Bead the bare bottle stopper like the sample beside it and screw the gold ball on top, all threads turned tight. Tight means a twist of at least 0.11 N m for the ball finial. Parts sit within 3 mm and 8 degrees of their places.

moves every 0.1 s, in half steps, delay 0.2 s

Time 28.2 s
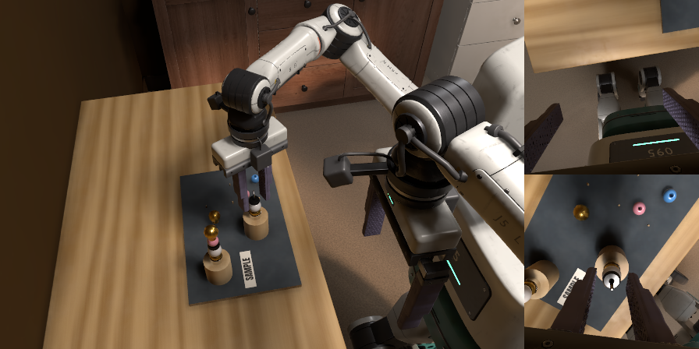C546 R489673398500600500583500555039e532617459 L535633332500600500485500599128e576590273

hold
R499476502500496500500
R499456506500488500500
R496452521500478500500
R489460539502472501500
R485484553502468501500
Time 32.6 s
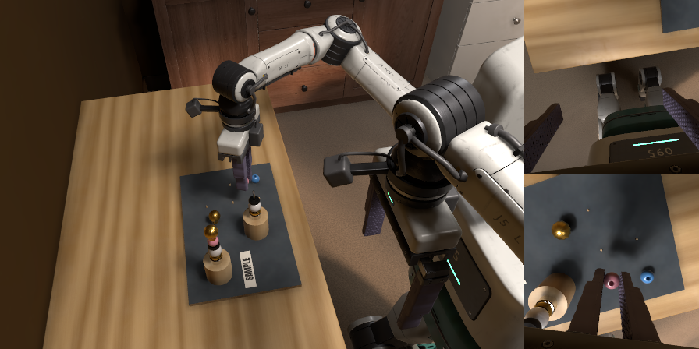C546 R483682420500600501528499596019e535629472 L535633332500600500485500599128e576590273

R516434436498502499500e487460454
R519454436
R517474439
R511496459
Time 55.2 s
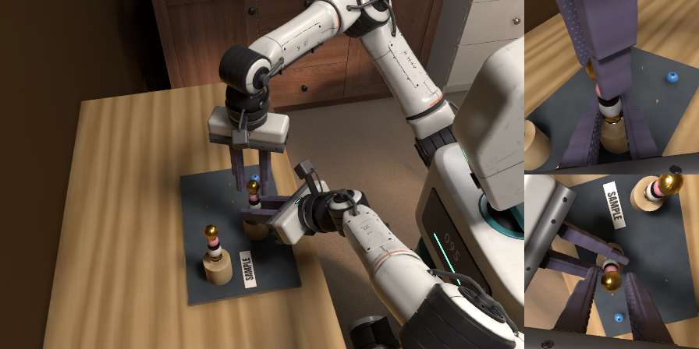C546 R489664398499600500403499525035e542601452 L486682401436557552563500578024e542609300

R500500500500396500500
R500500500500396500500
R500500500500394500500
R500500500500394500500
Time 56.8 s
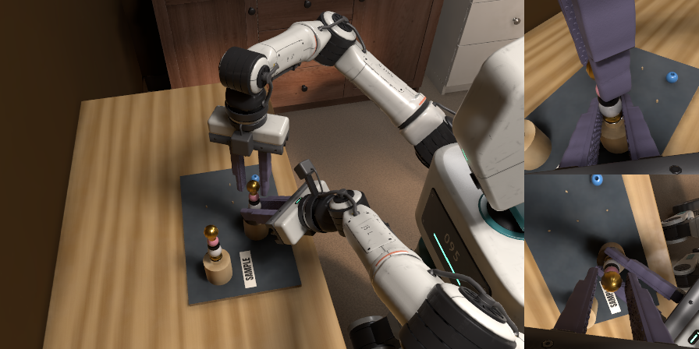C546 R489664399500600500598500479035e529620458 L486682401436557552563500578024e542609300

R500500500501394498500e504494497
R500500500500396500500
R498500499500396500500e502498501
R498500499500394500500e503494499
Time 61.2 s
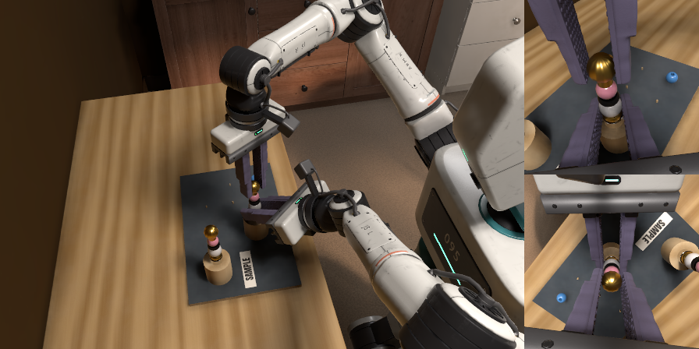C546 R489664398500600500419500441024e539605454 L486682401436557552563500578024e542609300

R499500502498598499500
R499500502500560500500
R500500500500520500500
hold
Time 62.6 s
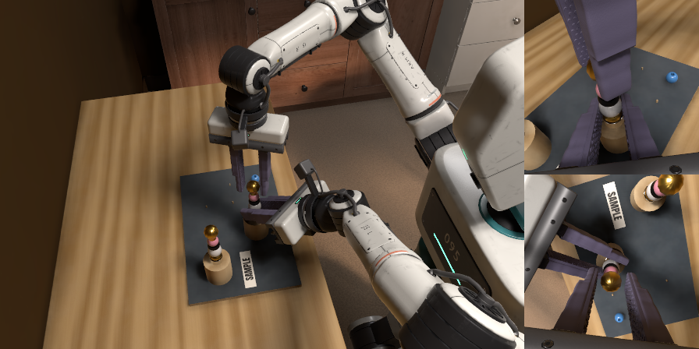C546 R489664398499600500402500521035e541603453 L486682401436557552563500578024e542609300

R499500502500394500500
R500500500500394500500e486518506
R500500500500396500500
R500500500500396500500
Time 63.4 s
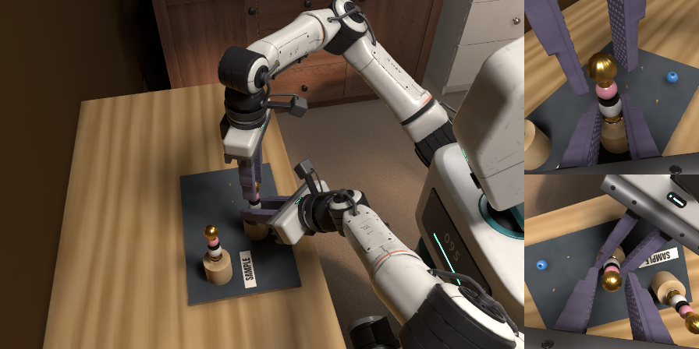C546 R489664399500600500484500401035e533613457 L486682401436557552563500578024e542609300

R500502500500396500500
R500500500500396500500e490514502
R500500500500394500500
R500500500500394500500
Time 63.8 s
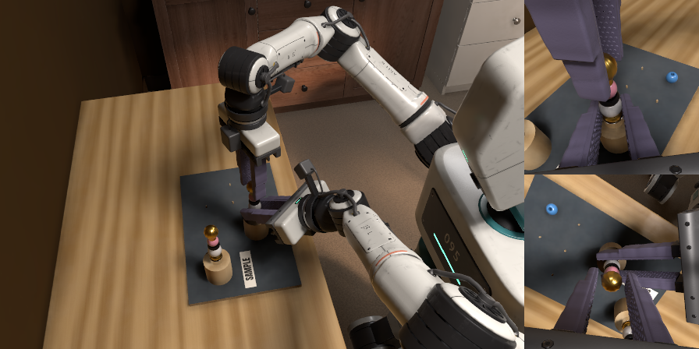C546 R489664398500600500561500420035e530617458 L486682401436557552563500578024e542609300

R500502500500394500500e497506501
R499500502500396500500e503496499
R500500500500396500500
R498500499500394500500e500498500
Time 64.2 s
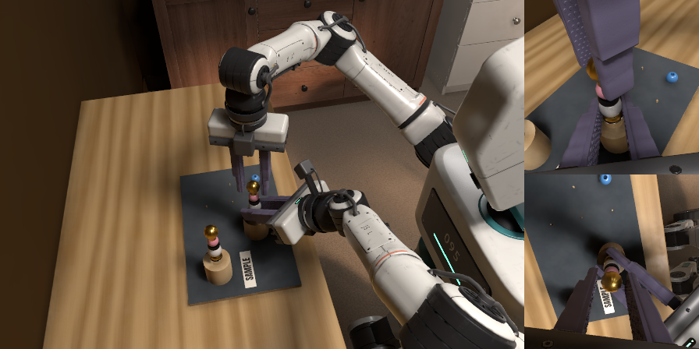C546 R489664399500600500599500490035e529620458 L486682401436557552563500578024e542609300

R498500499500394500500
R500500500500394500500e501498498
R499502502501394498500e503496499
R500500500500396500500
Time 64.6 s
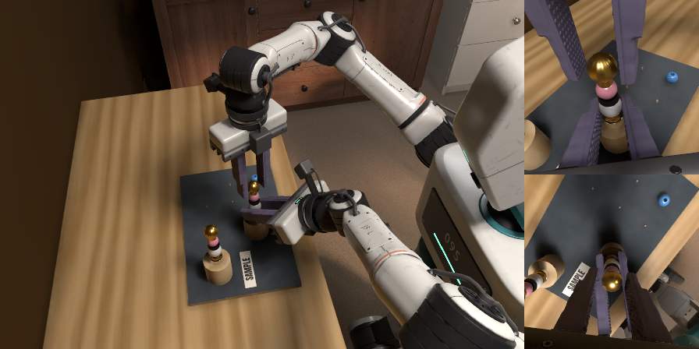C546 R489664398500600500576500565035e528620458 L486682401436557552563500578024e542609300

R500500500500396500500e502498501
R500500500500394500500
R500498500500394500500e496508500
R500502500500394500500
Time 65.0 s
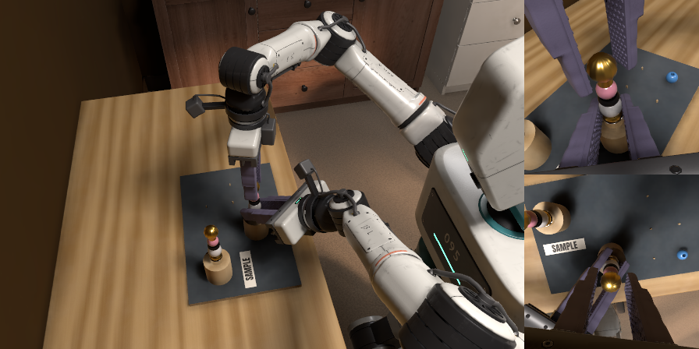C546 R489664399500600500505500600035e529620458 L486682401436557552563500578024e542609300

R500500500500402500500
R499500502502440501500
R498500499500480500500
hold
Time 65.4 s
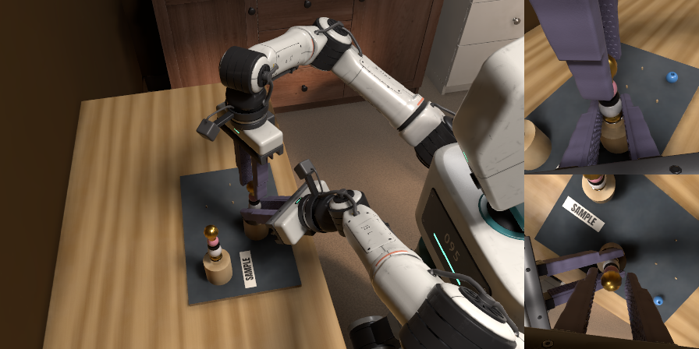C546 R489664399500600500436500577035e527623458 L486682401436557552563500578024e542609300

R500502500500500500476
hold
hold
hold
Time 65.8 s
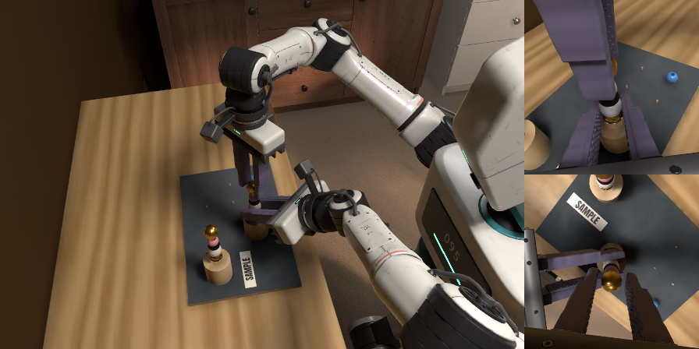C546 R489664399500600500433500574035e526623458 L486682401436557552563500578024e542609300

R500500500500508500500
R500500500500546500500e507486499
R500500500500586500500
R500500500500602500500
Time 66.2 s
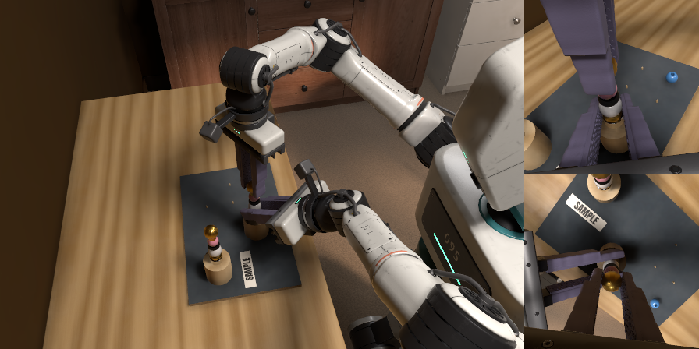C546 R489664399500600500438500579024e526623458 L486682401436557552563500578024e542609300

R500500500500604500500e511482496
R500500500500606500500
R500500500500606500500
R499500502500606500500e513480497
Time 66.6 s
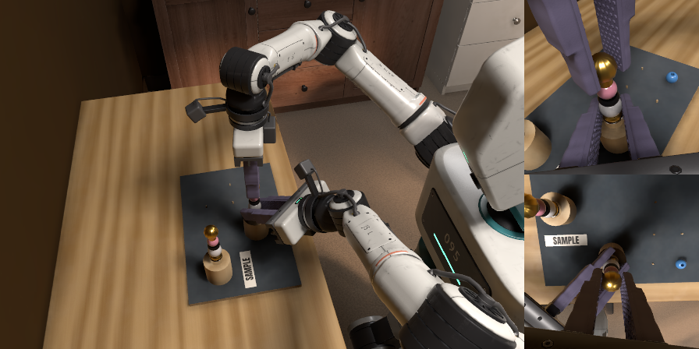C546 R489664398500600500511500599024e529619458 L486682401436557552563500578024e542609300

R499500502500606500500
R500500500500606500500
R500500500500606500500e513478495
R500500500500604500500
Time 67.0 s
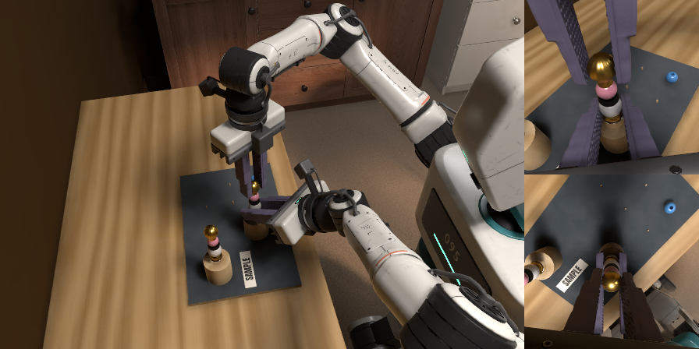C546 R489664399500600500580500560024e531616457 L486682401436557552563500578024e542609300

R500500500500604500500
R500500500500606500500e517478493
R500500500500606500500
R500500500500606500500
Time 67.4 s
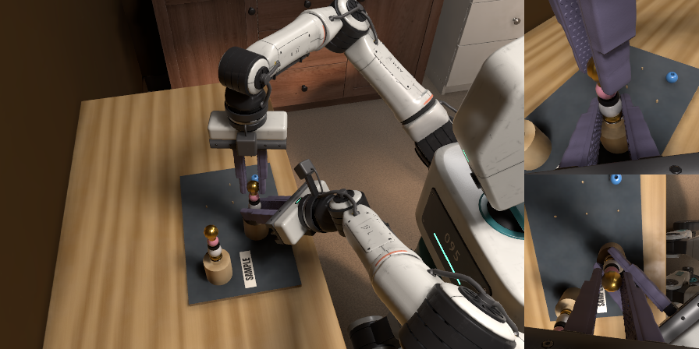C546 R489664399500600500598500483024e534612456 L486682401436557552563500578024e542609300

R500498500500604500500e516478490
R500498500500604500500
R500498500500606500500e507488495
R500498500500606500500
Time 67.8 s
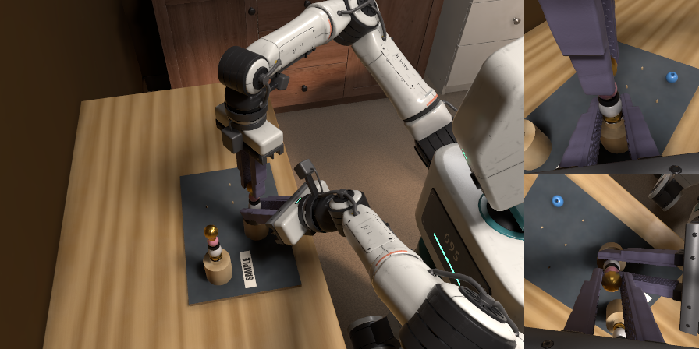C546 R489664399500600500555500417024e538607455 L486682401436557552563500578024e542609300

R500498500500606500500e500500500
R500498500500606500500
R500498500500606500500e501498498
R500498500500604500500e497502501
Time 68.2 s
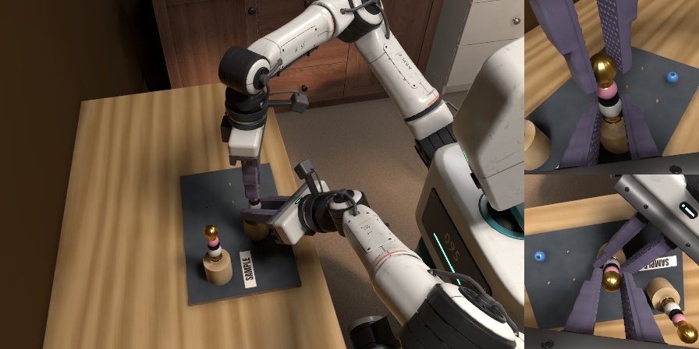C546 R489664398500600500477500403024e539605454 L486682401436557552563500578024e542609300

R500498500500604500500e500500500
R500498500500606500500e498502499
R500498500500606500500e498500499
R500498500500606500500e498500499
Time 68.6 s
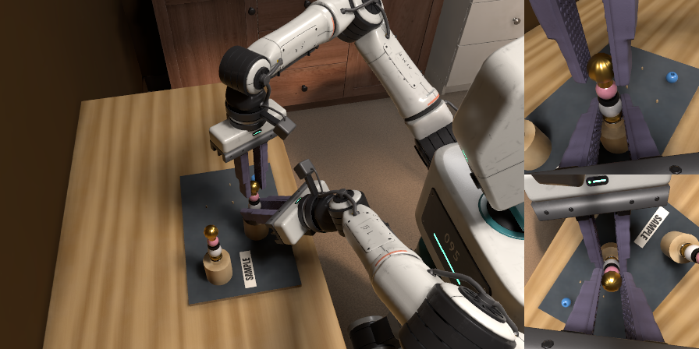C546 R489664399500600500413499450024e539605454 L486682401436557552563500578024e542609300

R500498500500598500500
R500498500500560500500
R500498500500520500500
hold
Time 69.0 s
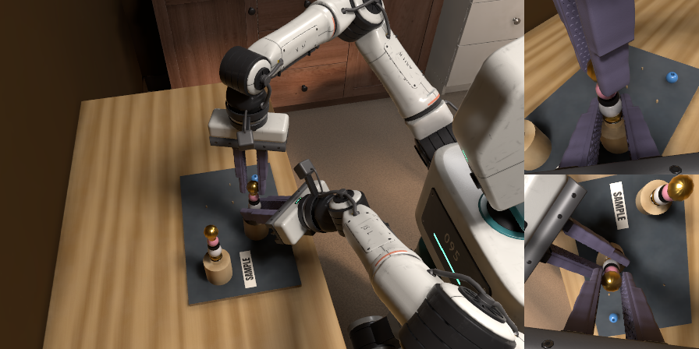C546 R489664399499600500402499522024e540604454 L486682401436557552563500578024e542609300

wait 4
R500496500
hold
hold
R500496500500500500511
hold
hold
R500498500
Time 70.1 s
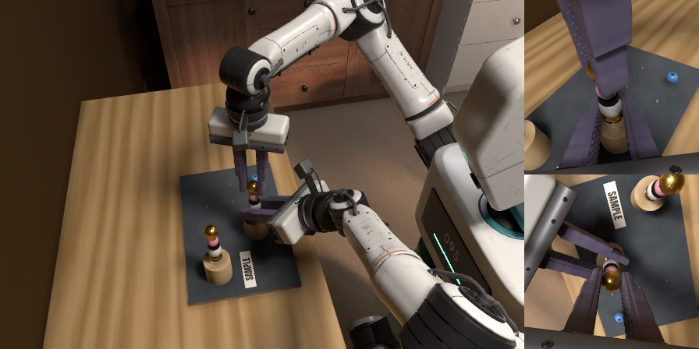C546 R489664399499600500403499525024e540604454 L486682401436557552563500578024e542609300

hold
hold
hold
hold
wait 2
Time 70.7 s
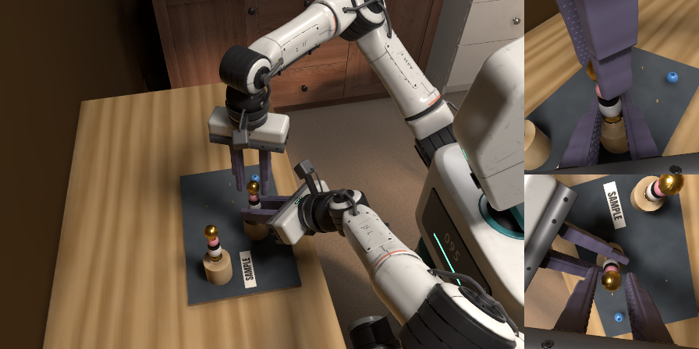C546 R489664398499600500403499525035e540604453 L486682401436557552563500578024e542609300

R500502500
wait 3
R498500499500456500500
R498500499500410500500
R499502502500396500500
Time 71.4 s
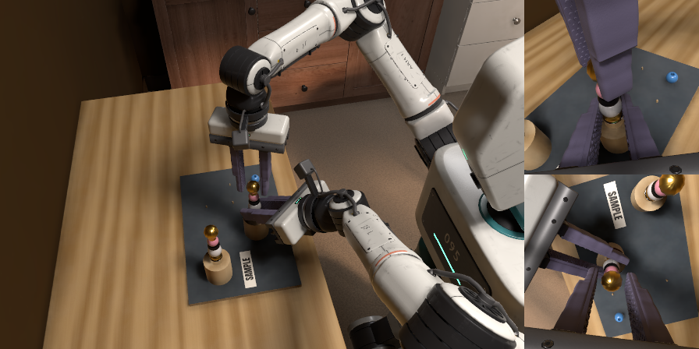C546 R489664398499600500403499525035e540604453 L486682401436557552563500578024e542609300

R500500500500396500500
R500500500500394500500e487518505
R500500500500394500500
R500500500500394500500
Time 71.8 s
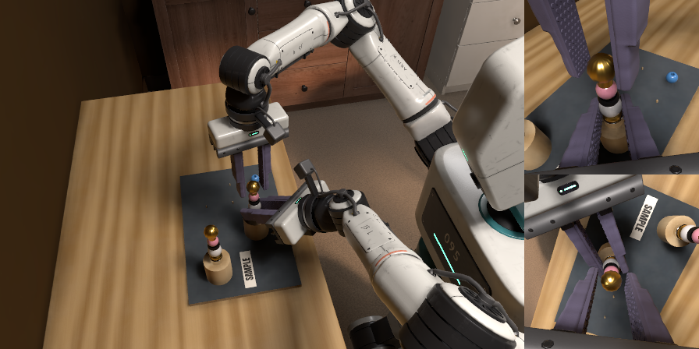C546 R489664398500600500412499453035e536609456 L486682401436557552563500578024e542609300

R499500502500394500500
R500500500500396500500e487516503
R500502500500396500500
R500502500500394500500
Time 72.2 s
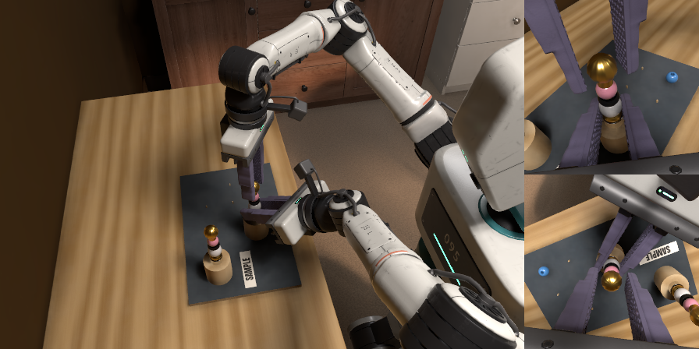C546 R489664398500600499474499403035e533614457 L486682401436557552563500578024e542609300

R500500500500394500500e488514501
R500500500500394500500
R500500500500396500500
R500500500500396500500
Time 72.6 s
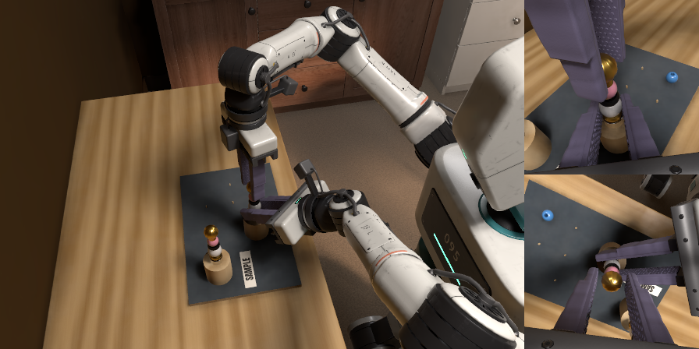C546 R489664398500600500553500415035e530617458 L486682401436557552563500578024e542609300

R500500500500394500500e500500500
R500500500500394500500
R500500500500394500500e503496499
R497502501500394500500e503494499
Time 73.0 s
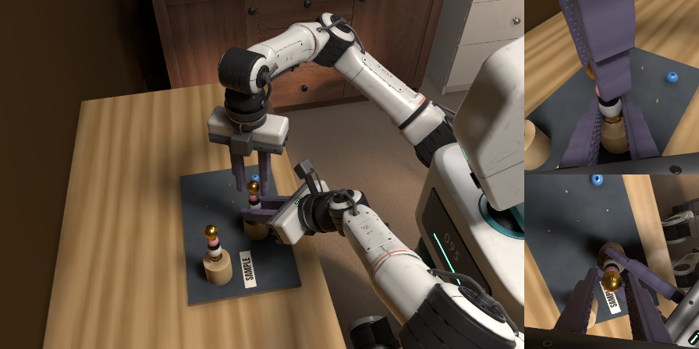C546 R489664399500600500598500480035e528620458 L486682401436557552563500578024e542609300

R498500499500396500500
R500500500500396500500e501498498
R500500500500394500500
R500498500500394500500e501496498
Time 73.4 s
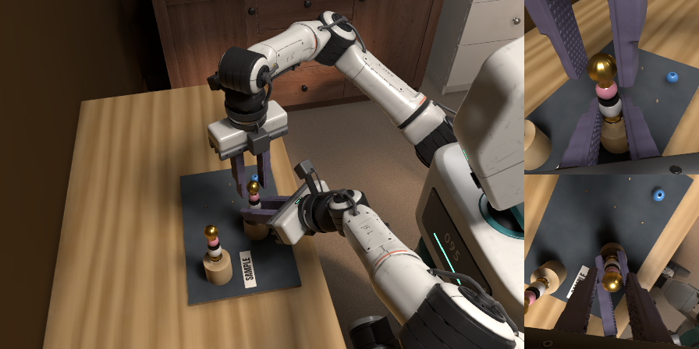C546 R489664398500600500582500557035e528620458 L486682401436557552563500578024e542609300

R500502500500394500500e503494499
R500500500500394500500
R499500502500396500500
R500500500500396500500e491512500
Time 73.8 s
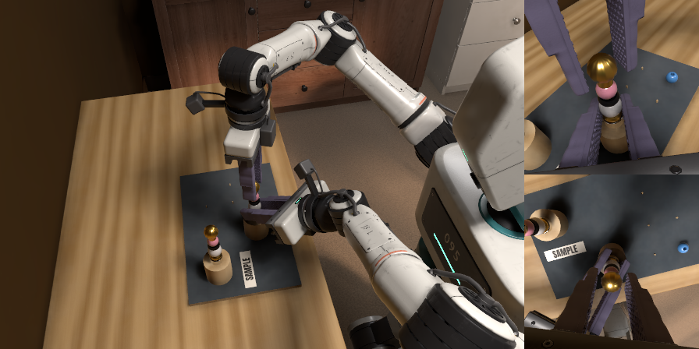C546 R489664398500600500514500599035e529620458 L486682401436557552563500578024e542609300

R500500500502402501500
R500500500502438501500
hold
R500500500500498500500
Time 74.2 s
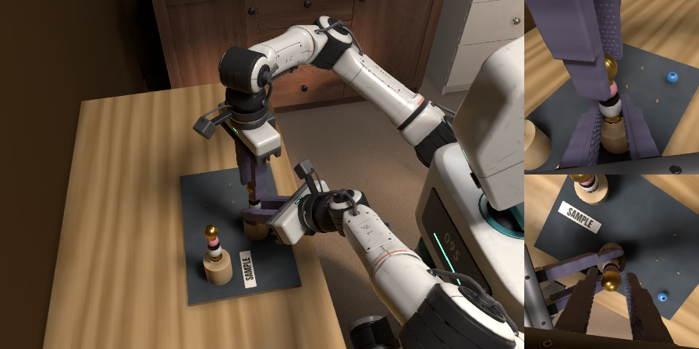C546 R489664399499600500440500580035e527623458 L486682401436557552563500578024e542609300

R500500500500500500476
hold
hold
hold
hold
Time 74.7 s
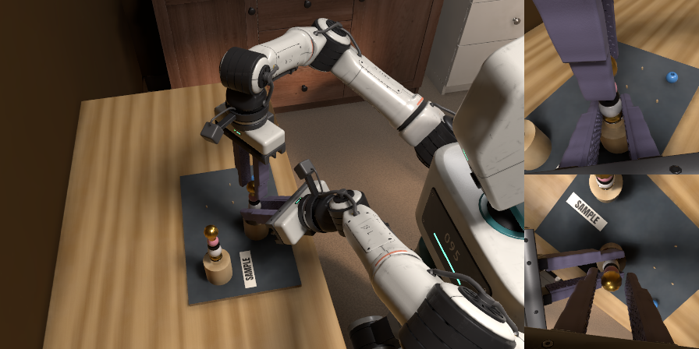C546 R489664399499600500433499574035e526623458 L486682401436557552563500578024e542609300

hold
R498500499500508500500
R500500500500546500500
R500500500500586500500e511484501
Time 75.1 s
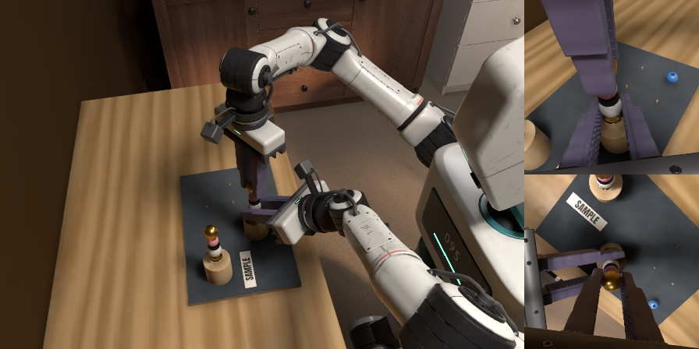C546 R489664398499600500433499575024e526623458 L486682401436557552563500578024e542609300

R500500500500602500500e522466500
R500500500500604500500e523466498
R500500500500606500500
R498500499500606500500e513482497
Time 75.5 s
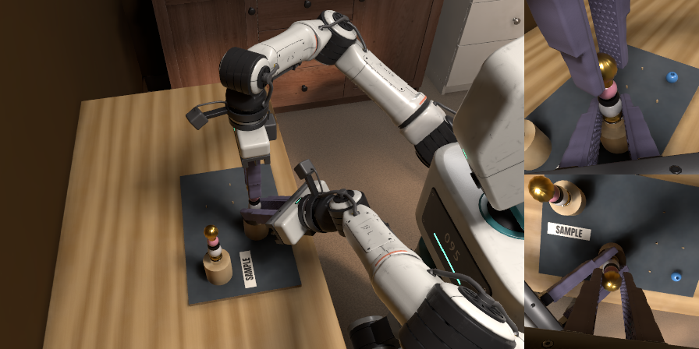C546 R489664398500600501491499600024e529619458 L486682401436557552563500578024e542609300

R498500499500606500500
R500500500500606500500e514480498
R500500500499604502500
R500500500500604500500
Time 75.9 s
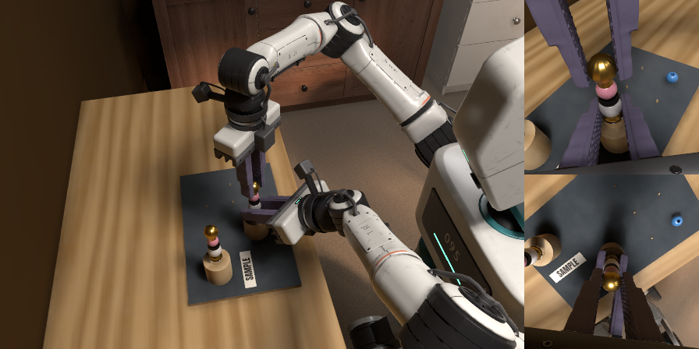C546 R489664398500600501567499574024e532615457 L486682401436557552563500578024e542609300

R498500499500606500500e517480493
R500500500500606500500
R500500500500606500500
R500500500500606500500
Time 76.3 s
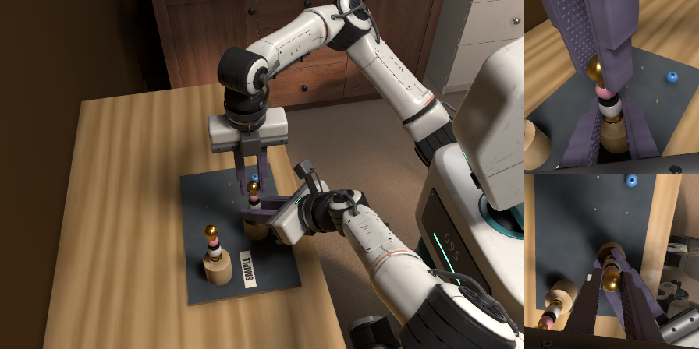C546 R489664398501600500600499503024e535610456 L486682401436557552563500578024e542609300

R500500500500606500500
R500500500500604500500
R500500500500604500500
R500500500500606500500e504494497
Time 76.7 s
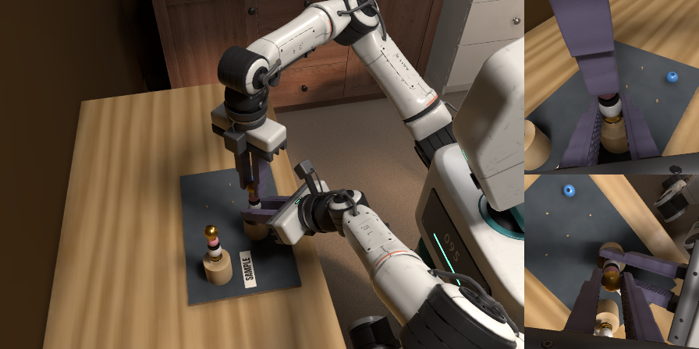C546 R489664398500600500571499429024e538607455 L486682401436557552563500578024e542609300

R500500500500608500500e498500499
R498500499500606500500e497500501
R500500500500606500500e497502501
R500500500500606500500e501500498
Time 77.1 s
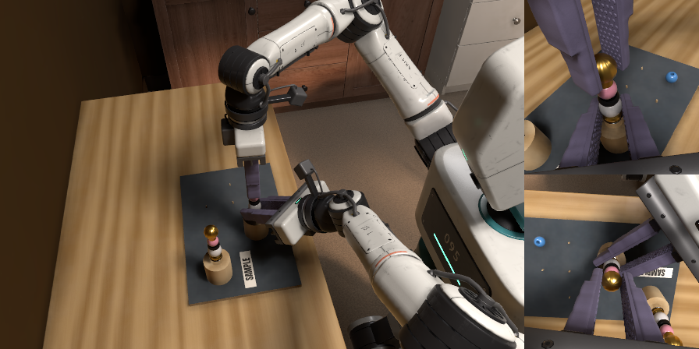C546 R489664398500600499497499400024e539605454 L486682401436557552563500578024e542609300

R500500500500606500500e498502499
R500500500500608500500
R500500500500608500500e501498498
R498500499500608500500
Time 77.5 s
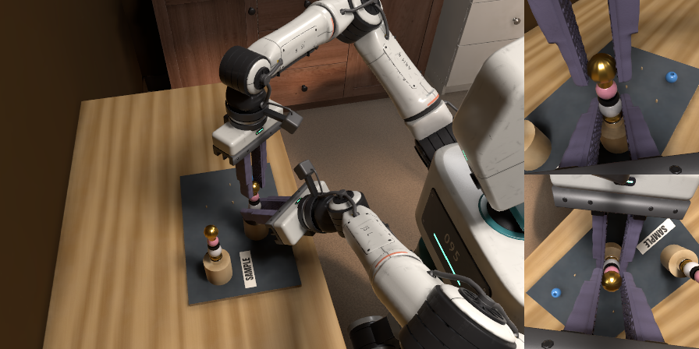C546 R489664398500600500426499433024e539605454 L486682401436557552563500578024e542609300

R497500501500608500500e498500499
R500500500500600500500
R500500500500562500500
R500500500500522500500
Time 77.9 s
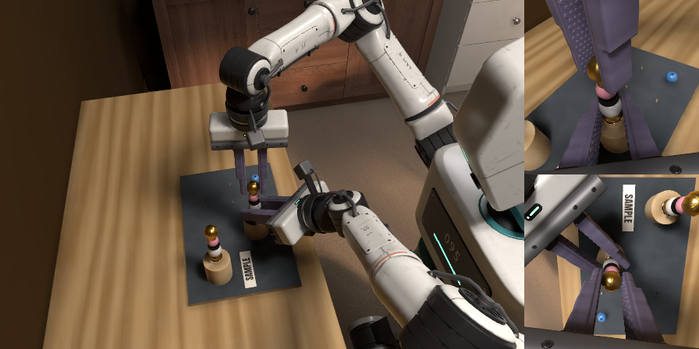C546 R489664398500600500400499507024e539605454 L486682401436557552563500577024e542609300

hold
hold
R498500499500502500511
hold
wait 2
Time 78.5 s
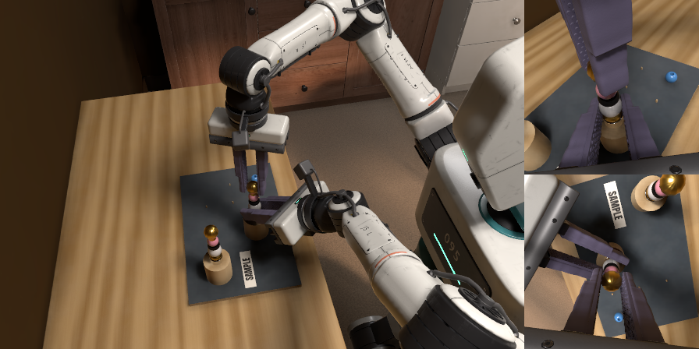C546 R489664398500600500403499525024e540604453 L486682401436557552563500577024e542609300

hold
hold
R500500500
hold
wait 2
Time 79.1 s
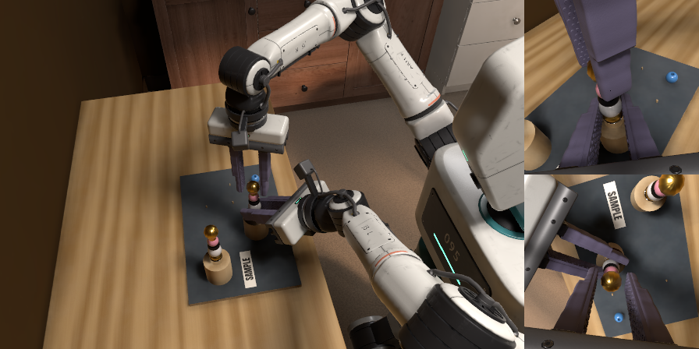C546 R489664398499600500403499525035e540604453 L486682401436557552563500578024e542609300

hold
hold
L500500500500500500522
hold
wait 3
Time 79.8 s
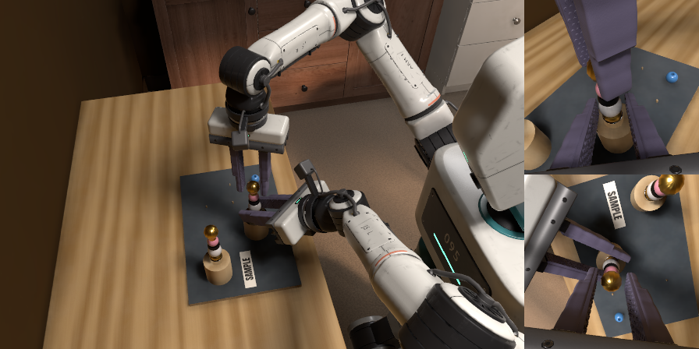C546 R489664398499600500403499525035e540604453 L486682401436557552563500578044e542609300

hold
R500494500 L504496496
R500482500 L512488488e513484491
R500464500 L523478480
R500448500 L534470472
R504440500 L541464467
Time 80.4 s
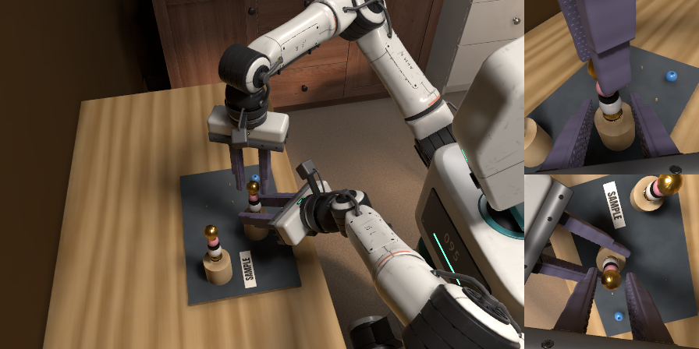C546 R489662398499600500403499525035e540603453 L487681400436557552563500578046e543608299

R514436503 L544460466
R525436503 L544462466e543466463
R535442506 L539466470e543470468
R535454506 L530474475e534478472
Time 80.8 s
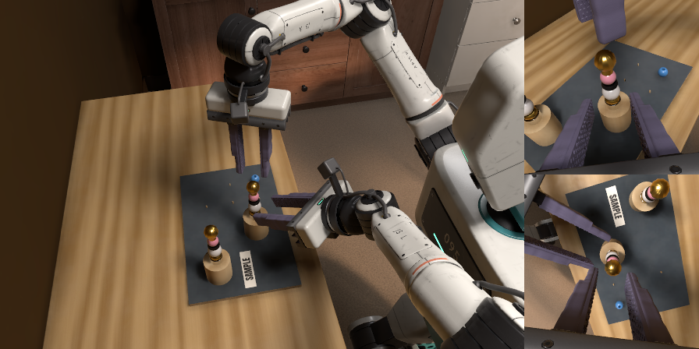C546 R490649399499600500403499525035e542600450 L496673393436557552563500578046e550601291

R531468504 L521482484
R521482504 L512490490
R508494502
R502500501 L500500500
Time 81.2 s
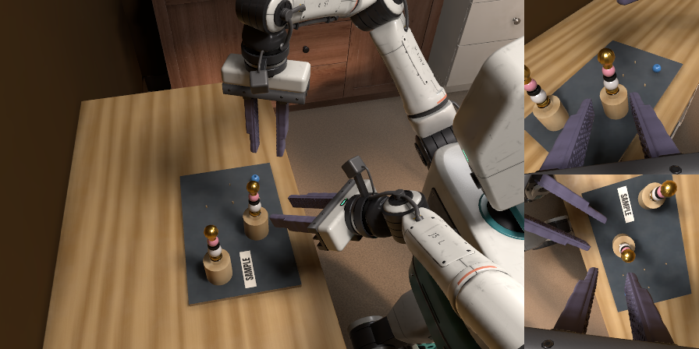C546 R498639400499600500403499525035e547597450 L503667387436557552563500578046e557596285

hold
hold
hold
hold
